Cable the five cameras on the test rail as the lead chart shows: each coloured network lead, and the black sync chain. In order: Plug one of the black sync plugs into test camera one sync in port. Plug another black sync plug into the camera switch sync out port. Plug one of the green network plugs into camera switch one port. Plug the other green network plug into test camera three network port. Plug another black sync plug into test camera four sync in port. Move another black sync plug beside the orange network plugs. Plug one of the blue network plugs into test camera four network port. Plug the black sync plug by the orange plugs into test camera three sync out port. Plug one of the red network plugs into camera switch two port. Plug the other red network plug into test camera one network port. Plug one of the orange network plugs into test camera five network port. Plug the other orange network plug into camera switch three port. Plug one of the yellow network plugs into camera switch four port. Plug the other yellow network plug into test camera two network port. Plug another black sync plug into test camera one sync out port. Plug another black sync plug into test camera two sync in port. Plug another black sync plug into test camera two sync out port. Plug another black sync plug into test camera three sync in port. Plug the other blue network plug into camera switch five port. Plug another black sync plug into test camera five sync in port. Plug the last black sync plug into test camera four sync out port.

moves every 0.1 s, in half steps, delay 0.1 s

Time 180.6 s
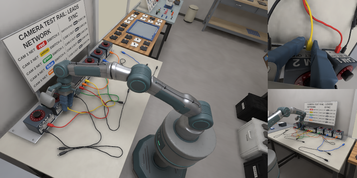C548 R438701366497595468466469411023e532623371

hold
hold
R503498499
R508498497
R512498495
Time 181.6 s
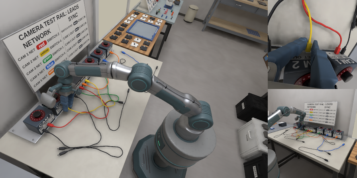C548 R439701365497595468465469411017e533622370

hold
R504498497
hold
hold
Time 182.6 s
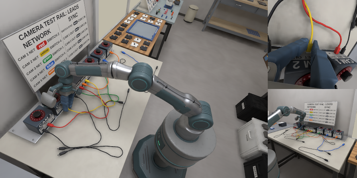C548 R439701365496594466466467412013e533621371

R489496503496500500500
R489498503501500498500
R490498502508500497500
R492500503513500498500
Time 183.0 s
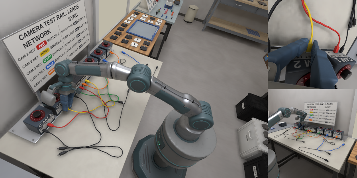C548 R438700365498593464465465413013e532625372

R495500502514500496500
R495500502513500498500
R495500502506500501500
R496500500500500504500
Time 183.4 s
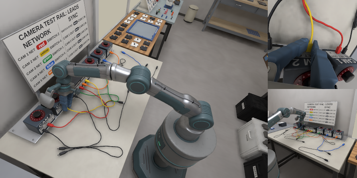C548 R438701366498596471465472410013e531625370

R495498502495500504500
R495498502493500501500
R495498502493500501500
hold
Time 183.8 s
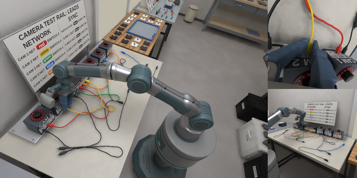C548 R437701366497595470466471411013e532624370

hold
R498498499
R503498499496500498510
R503498499496500498504
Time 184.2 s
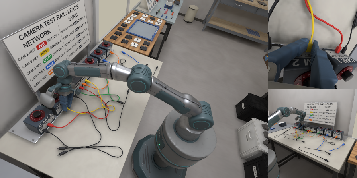C548 R437701366496595469466470411013e532623370

hold
R503498499
R503496499
R503484499
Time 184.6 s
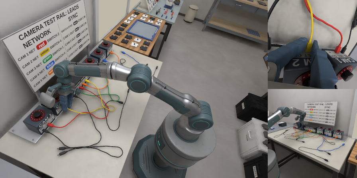C548 R437701365496595468466469411017e532623370

R505468496500500500511
R515454476500498500500
R524454450500494500500
R530468417499488502500
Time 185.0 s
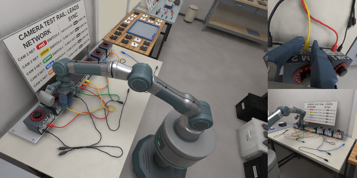C548 R438696363497595468466469411028e534620369

R532486392499482502500
R530498383498478504500
R531500381498476504500
R531502381498474504500
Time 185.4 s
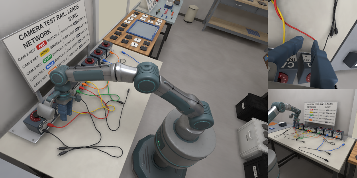C548 R444692342499594467478468408028e538610359

R530502383498472504500
R530502383496472503500
R530500383496472503500
R530502383496474503500
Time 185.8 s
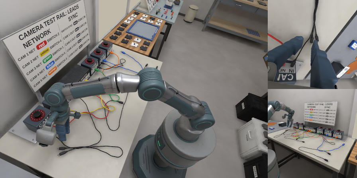C548 R450693316504594466498466406028e540608347

R528502386496478503500
R527502397496484503500
R525500409496488503500
R519500429
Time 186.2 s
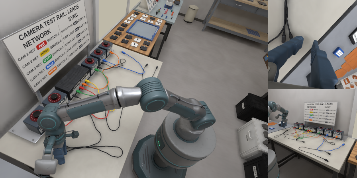C548 R456694291508594466515465408028e541609335

R514498448500498500500
R508498472
R504496493
hold
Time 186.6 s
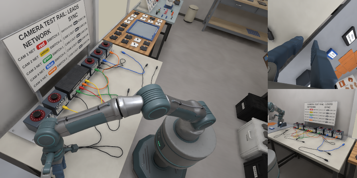C548 R459694279508594466518465408028e542611329

hold
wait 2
R503498504
R502496505
R502496505
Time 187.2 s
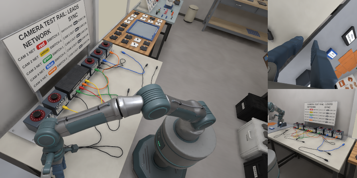C548 R459694279508594466518465408028e542611329

hold
hold
hold
B501497500
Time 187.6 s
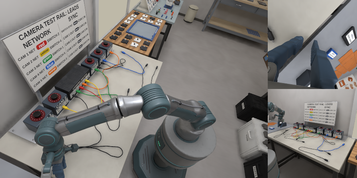C548 R459694280508594466518465408028e542611329

B503487500
B506472500
B509459500
B511450500
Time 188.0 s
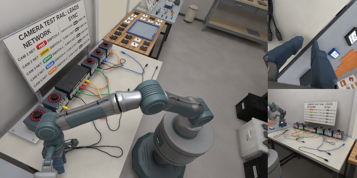C548 R457694288508594466518465408028e540611335

B512447500
B512450500
B510458500
B507470500
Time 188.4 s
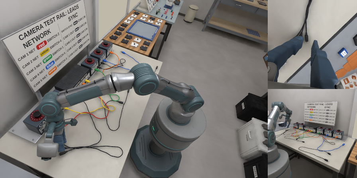C548 R450694310508593465518465408028e534611357

B503486500
hold
hold
R475500500500502500489 B500500500
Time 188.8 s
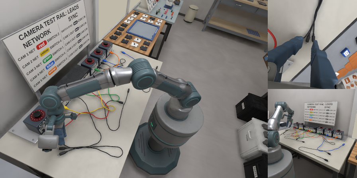C548 R449694315508593466518465408028e532610365

R448504500499504502500
R447526493501506503500
R464542483501508503500
R482550482501508503500
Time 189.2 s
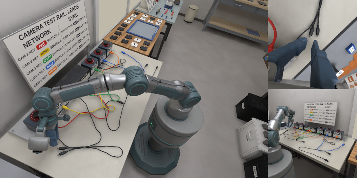C548 R439698313506594466515465407017e526621363

R497546485
R505526491
hold
hold
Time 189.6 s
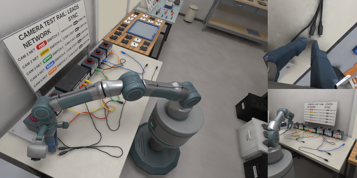C548 R438706310505594466513466407017e524628361

hold
hold
R501500503
R502504501
R503506499
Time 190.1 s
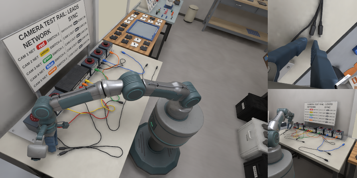C548 R438706310505594466513466407017e524627361

R503508499
R503508499
R504508500
R504504500
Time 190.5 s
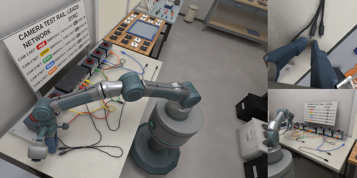C548 R438709310505594466513466407017e524629361

R504500502
hold
hold
hold
R512498502
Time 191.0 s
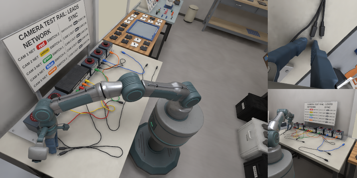C548 R438710309505594466513466407017e524629360

R525498504
R531498505
R531498505500502500500
R529498506
